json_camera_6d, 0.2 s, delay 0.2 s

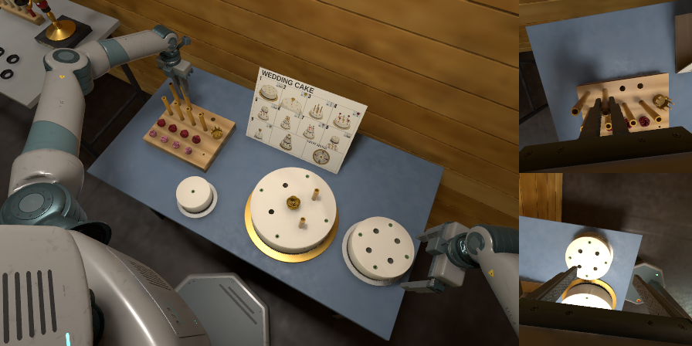R 402 229 786, -9 38 92, -48 79 -37, 128. L -308 -331 1243, 3 44 90, 88 42 -24, 17. Base. Camera 1116, -3 -44 -90
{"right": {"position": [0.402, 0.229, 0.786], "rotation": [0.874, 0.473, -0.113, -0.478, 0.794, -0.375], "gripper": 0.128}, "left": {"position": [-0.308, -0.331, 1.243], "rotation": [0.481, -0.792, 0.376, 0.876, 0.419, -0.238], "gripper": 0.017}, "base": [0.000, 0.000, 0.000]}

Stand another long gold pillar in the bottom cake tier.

{"right": {"position": [0.401, 0.229, 0.786], "rotation": [0.874, 0.473, -0.112, -0.478, 0.795, -0.374], "gripper": 0.128}, "left": {"position": [-0.303, -0.366, 1.140], "rotation": [0.480, -0.793, 0.376, 0.877, 0.416, -0.241], "gripper": 0.010}, "base": [0.000, 0.000, 0.000]}
